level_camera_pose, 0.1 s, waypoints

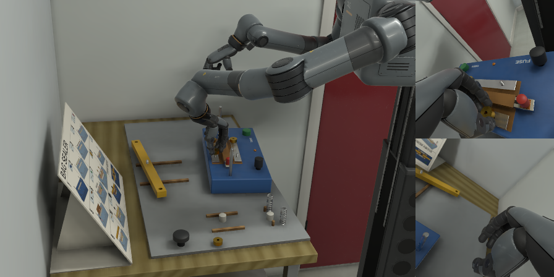R 54 631 1763, 0 100 1, -100 0 -3, 27, tips 17 25 123, 25 68 124, 6 69 124, -13 40 66. L 50 742 1457, 1 100 0, -64 0 -77, 16, tips 16 -30 123, 25 -62 125, 6 -62 124, -14 -43 56. Base. Camera 840, 1 44 90, 100 -3 0
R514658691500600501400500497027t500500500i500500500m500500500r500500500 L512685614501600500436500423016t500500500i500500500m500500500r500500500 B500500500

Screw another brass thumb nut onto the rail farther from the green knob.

R514658691500600500400500498026i500501500 L512686614501600500436500423001t502486496i499509497m500504498
